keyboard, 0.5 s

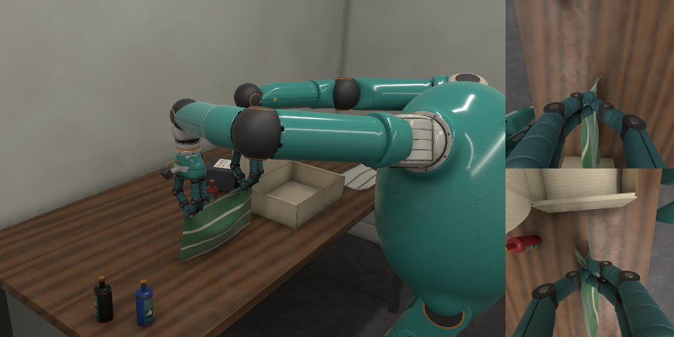R 2 550 1256, 1 100 -1, 78 -1 -62, 0, tips 0 -9 145, 12 4 147, -12 0 146. L -130 551 1084, 2 100 -2, -78 3 62, 0, tips 0 10 147, 12 0 147, -12 -2 147. Base. Camera 704, 1 38 93, 100 -3 0

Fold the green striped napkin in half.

R> d31 f45 s23 L> d31 f44 s24
